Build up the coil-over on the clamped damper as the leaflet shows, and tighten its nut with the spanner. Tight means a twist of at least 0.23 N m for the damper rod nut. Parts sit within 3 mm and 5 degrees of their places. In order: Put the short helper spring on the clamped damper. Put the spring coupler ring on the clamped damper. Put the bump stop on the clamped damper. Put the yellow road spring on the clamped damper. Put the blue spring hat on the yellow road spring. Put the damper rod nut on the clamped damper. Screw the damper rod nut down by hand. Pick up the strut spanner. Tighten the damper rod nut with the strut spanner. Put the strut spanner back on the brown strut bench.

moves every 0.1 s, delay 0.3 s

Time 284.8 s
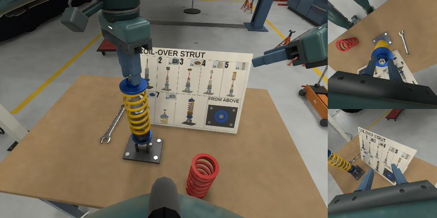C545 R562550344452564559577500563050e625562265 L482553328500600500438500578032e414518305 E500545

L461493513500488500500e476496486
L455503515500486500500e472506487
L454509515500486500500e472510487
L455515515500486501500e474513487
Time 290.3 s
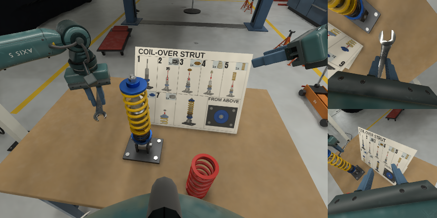C545 R562550344452564559577500563050e625561265 L447590349500600500405500470018e394536296 E500545

L499466494500482500500
L499466494500482500500
L499466495500482500500
L499466495499482500500
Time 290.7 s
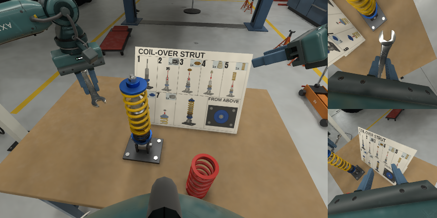C545 R562550344452564559577500563050e625561265 L446575346500600500417500445018e393530294 E500545

L500468494499482501500
L502471493500483501500e503483497
L505475492501483500500e503479495
L507479490500482500500e502479493
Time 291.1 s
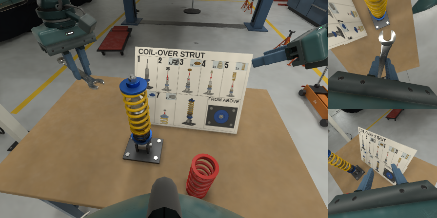C545 R562550344452564559577500563050e625561265 L446560344500600499435500424018e393524293 E500545

L510484488500482500500e503484496
L512489487500482500500e503490498
L515494486500482500500e503493499
L517497484500482500500
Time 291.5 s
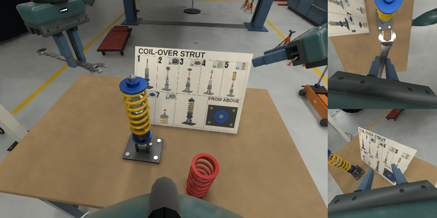C545 R562550344452564559577500563050e625561265 L448549340500600500459500409018e394515291 E500545

L519499483500482500500
L520500483500483500500
L520501483500483500500
L518501484500483500500
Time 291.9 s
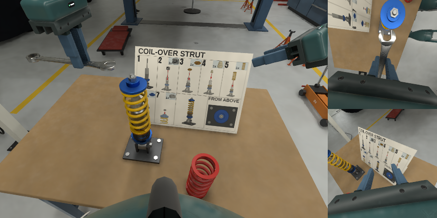C545 R562550344452564559577500563050e625561265 L455547333500600500485500401018e396511291 E500545

L515500487500486500500
L511500490500490500500
L505500495500495500500
hold
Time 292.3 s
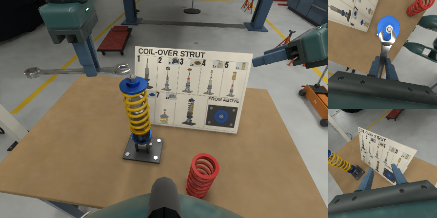C545 R562550344452564559577500563050e625561265 L464547326500600500511500401018e398509291 E500545

hold
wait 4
L495504496500499500500
L490509493
L491512495500499500500
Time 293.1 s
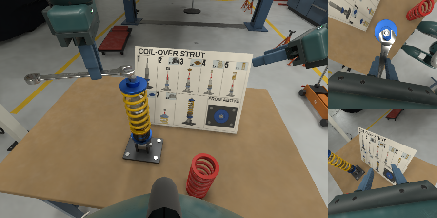C545 R562550344452564559577500563050e625561265 L466547324500600500517500402018e399508292 E500545

L497512498
L502507500
L504502502
L504500502
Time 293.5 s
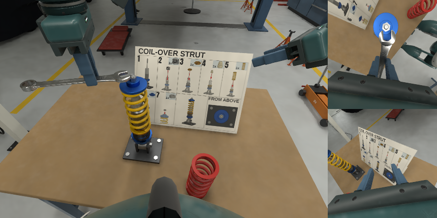C545 R562550344452564559577500563050e625561265 L463551322500600500519500402018e396510290 E500545

L504499502e504496501
L503499505500505500500e503497501
L503499507500510499500
L503499508500512499500
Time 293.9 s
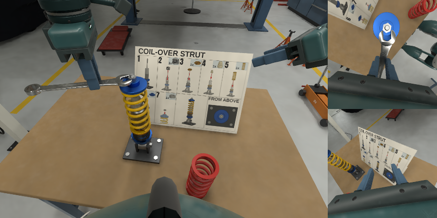C545 R562550344452564559577500563050e625561265 L464553322500600500519500402018e396510291 E500545

L502499508500512499500
L500500507500512500500
L499500507500512500500
L500500507500512500500
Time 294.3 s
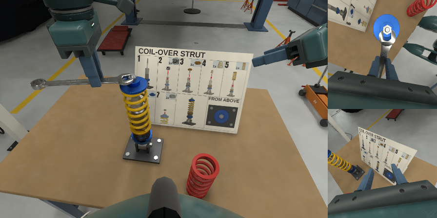C545 R562550344452564559577500563050e625561265 L464553325500600500508500400018e398510292 E500545

L500499506500510500500
L501499501500503500500
L501499497500497500500
L502499497500496500500
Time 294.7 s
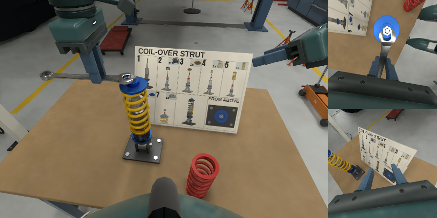C545 R562550344452564559577500563050e625561265 L464553328500600500490500400018e399512293 E500545

L503500499
hold
hold
L500499499
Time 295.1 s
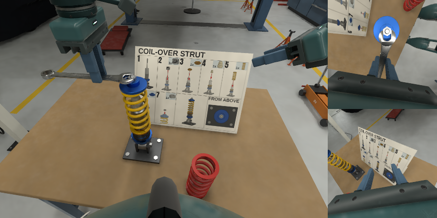C545 R562550344452564559577500563050e625561265 L464553328500600500491500400018e399512293 E500545

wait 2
L502499500
L505499500
L506500501
L505500501500502500500
L503500503500506500500
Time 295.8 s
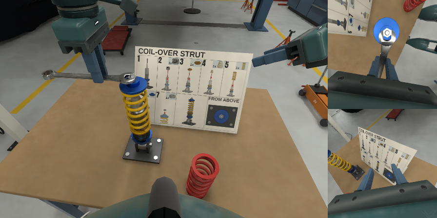C545 R562550344452564559577500563050e625561265 L465553328500600500491500400018e400511294 E500545

L502499505500511500500
L502499506500514500500
L502499507500515500500
L503499507500515500500
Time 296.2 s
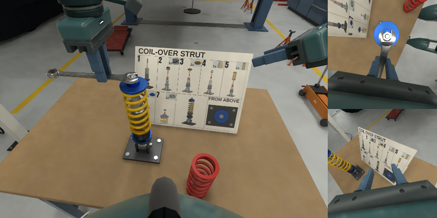C545 R562550344452564559577500563050e625561265 L467553329500600500488500401018e401511295 E500545

L503499507500515500500
L504499507500515499500e505499503
L504499506500514499500
L503499504500510500500
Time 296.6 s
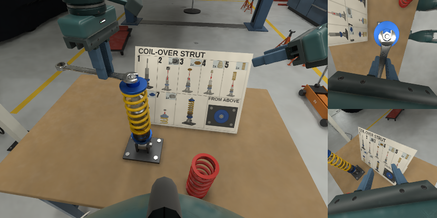C545 R562550344452564559577500563050e625561265 L467553332500600500469500405018e403513297 E500545

hold
hold
hold
L501499498500498500500
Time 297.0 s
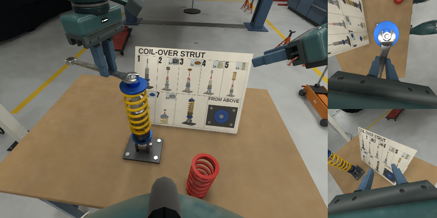C545 R562550344452564559577500563050e625561265 L468553335500600500455499411018e404513298 E500545

L499499497500495500500
L494499498500496499500
L489499500
L484499502
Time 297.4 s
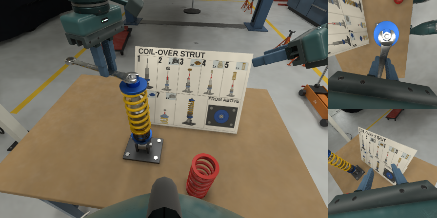C545 R562550344452564559577500563050e625561265 L468553334499600500457499410018e404513297 E500545

L481498503
L484493503500503501500
L484488505500506501500
L483492509501511500500
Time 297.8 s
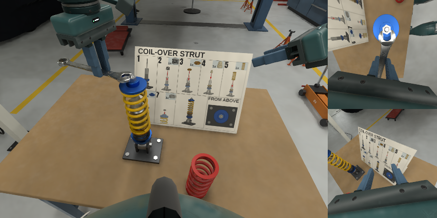C545 R562550344452564559577500563050e625561265 L463553334501600499459500409018e401513296 E500545

L482499511500516500500
L482503511500518500500
L483505512500518500500
L485509511500518500500
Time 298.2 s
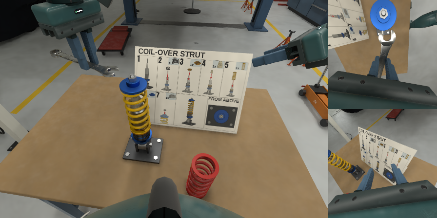C545 R562550344452564559577500563050e625561265 L455550338500600500444500417018e397515294 E500545

L487514511500518501500
L490520510500518501500e496507499
L493527508500518500500
L497535507501518500500
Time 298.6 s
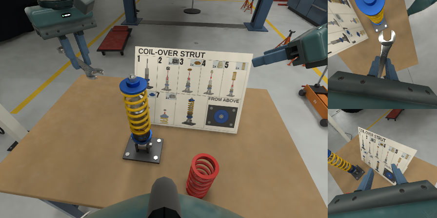C545 R562550344452564559577500563050e625561265 L448554343500600500424500436018e395518293 E500545

L499541507501519500500
L501543507500519500500
L502544507500518500500
L502545506500518500500
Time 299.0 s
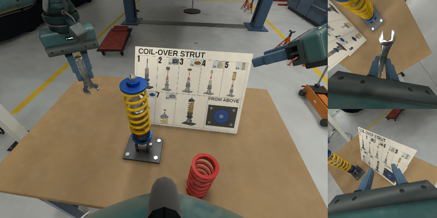C545 R562550344452564559577500563050e625561265 L446569347499600500408500460018e394525294 E500545

L502545506500518499500
L501545506500518499500
L501545506500518500500e505517505
L501545506500518500500e506515505
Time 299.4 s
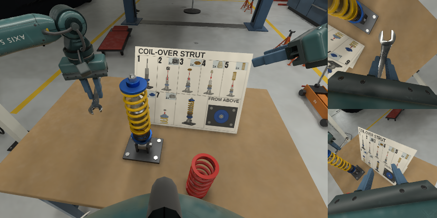C545 R562550344452564559577500563050e625561265 L447587349499600500401499484018e394532296 E500545

L502544506501517500500
L501543506501515500500
L501541504500511500500
L501536502500506500500
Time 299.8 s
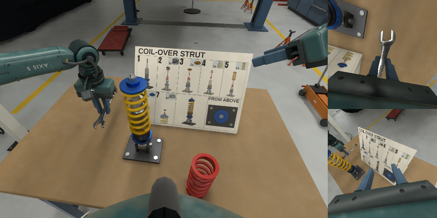C545 R562550344452564559577500563050e625561265 L447607352500600499401500512018e396539298 E500545

L500529501
L500521500
L500514499
L499507500
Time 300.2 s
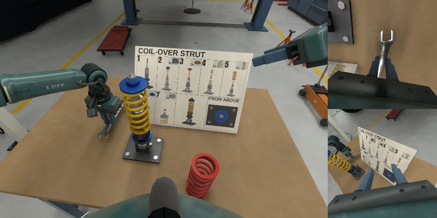C545 R562550344452564559577500563050e625561265 L448624354500600500403500525018e400548300 E500545

L500501500
hold
L500499500
hold
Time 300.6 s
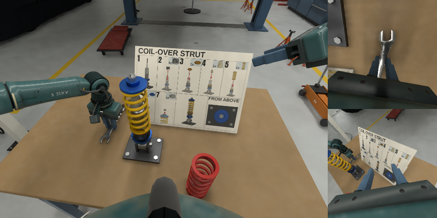C545 R562550344452564559577500563050e625561265 L448630354500600500403500525018e401551300 E500545

hold
L500500500500500500518
hold
hold
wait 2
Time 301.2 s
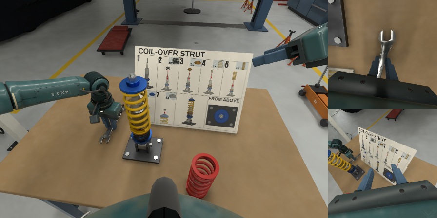C545 R562550344452564559577500563050e625561265 L448629354500600500403500525022e401551300 E500545

hold
L500493500500500500524
L500481500
L498469499
L494462496
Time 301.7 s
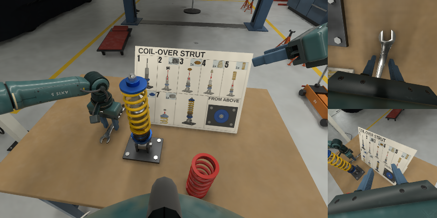C545 R562550344452564559577500563050e625561265 L448629354500600500403500525036e401551300 E500545

L488460491
L481461485
L476464482
L474466481
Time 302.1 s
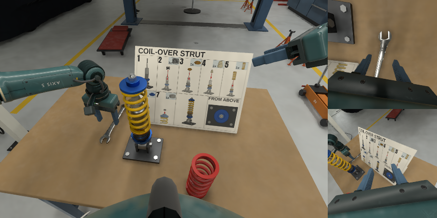C545 R562550344451564559577500563050e625561265 L446615352500600500403500525060e395544297 E500545

L477471482
L482478486
L489487492e491492489
L495495497500500500500
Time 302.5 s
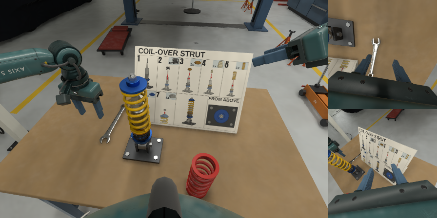C545 R562550344451564559577500564050e625561265 L437601346500600500403500525060e387539289 E500545

hold
hold
L500500500
hold
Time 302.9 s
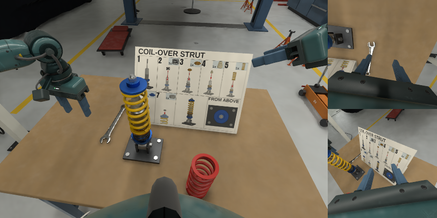C545 R562550344451564559577500563050e625561265 L431595341500600500403500525060e382536284 E500545

hold
hold
hold
hold
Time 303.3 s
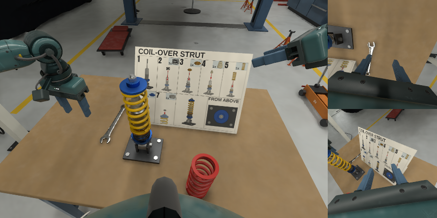C545 R562550344452564559577500563050e625561265 L431595341500600500403500525060e382536284 E500545

hold
hold
hold
hold
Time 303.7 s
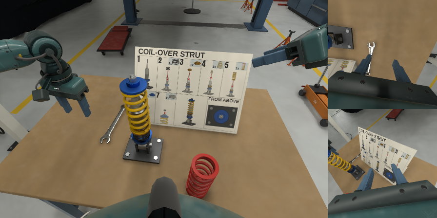C545 R562550344452564559577500563050e625561265 L431595341500600500403500525060e382536284 E500545

done
